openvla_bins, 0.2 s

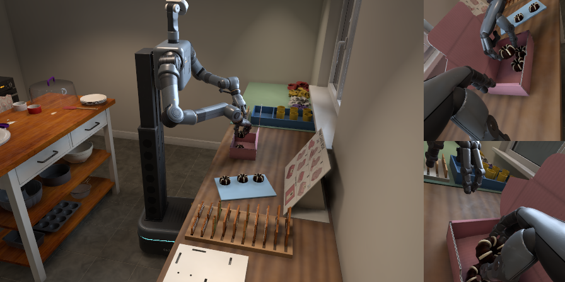R 174 -46 1898, -7 77 64, 82 -32 47, 44, tips 17 16 124, 26 77 124, 6 76 125, -13 41 60. L 166 -162 2056, -2 90 44, -49 -39 78, 96, tips 16 13 122, 29 -105 124, 6 -107 125, -13 -40 67. Base. Camera 891, 2 -90 -44

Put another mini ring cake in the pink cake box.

132 133 159 130 125 128 78 128 128 128 128 128 128 128 128 128 128 128 128 128 128 128 128 128 128 254 128 128 128 128 128 128 128 128 128 128 128 128 128 128 128
